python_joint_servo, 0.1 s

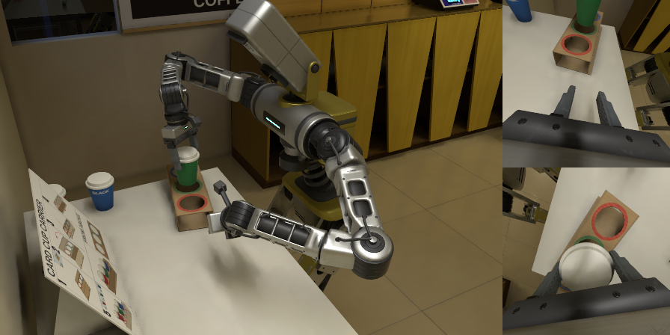R joints 105 56 -93 127 -70 86 -53, 319 -160 154, -10 15 -98, 83 56 0, 83. L joints 47 65 -56 124 112 -60 124, 325 107 96, -11 -77 -63, -99 16 -1, 40. Torso joints 346. Base. Camera 729 1030 854, -40 -76 -50, -88 47 0
right.servo_j([1.828, 0.973, -1.631, 2.217, -1.222, 1.494, -0.922])
right.gripper.move(0.083)
left.servo_j([0.828, 1.138, -0.985, 2.165, 1.958, -1.051, 2.168])
left.gripper.move(0.040)
torso.move(0.346)
base.move(0.000, 0.000, 0.000)

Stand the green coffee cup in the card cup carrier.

right.servo_j([1.817, 0.972, -1.636, 2.219, -1.235, 1.485, -0.921])
right.gripper.move(0.078)
